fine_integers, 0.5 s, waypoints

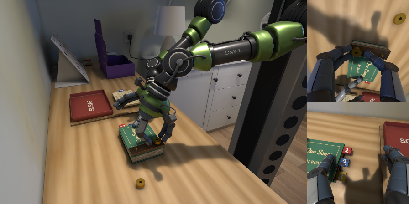R 545 40 52, 76 34 -56, 46 -88 9, 120, tips 0 -69 146, 12 68 147, -12 68 147. L 459 210 64, -6 -2 -100, 94 33 -7, 30, tips 0 24 145, 12 -23 146, -12 -23 146. Base. Camera 543 636 423, -15 -87 -47, -99 16 2
54493,3950,5241,-25608,-6904,-13972,11983,0,-6935,14557,1151,6758,14657,-1152,6758,14657,45905,20957,6402,-17955,-25291,876,2977,0,2424,14534,1151,-2261,14627,-1152,-2266,14628,0,0,0

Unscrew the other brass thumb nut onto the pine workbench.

54251,3751,4265,-25946,-7358,-14071,11650,0,-6622,14681,1151,6768,14649,-1152,6768,14649,45879,20943,6034,-17805,-25319,997,2231,0,2224,14534,1152,-2161,14627,-1151,-2166,14628,6,-3,0
